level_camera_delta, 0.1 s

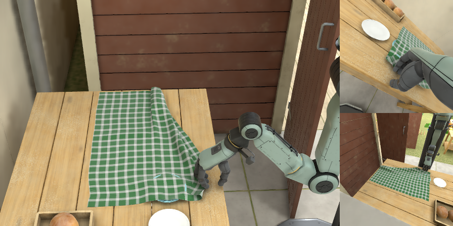R 149 1200 1128, 8 100 1, -100 8 0, 29, tips 19 32 149, 27 80 150, 5 80 150, -16 81 145. Camera 1225, 0 62 78, 100 0 0

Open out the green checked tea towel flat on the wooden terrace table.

R516500501500500500499t500501500i500500501r500500501
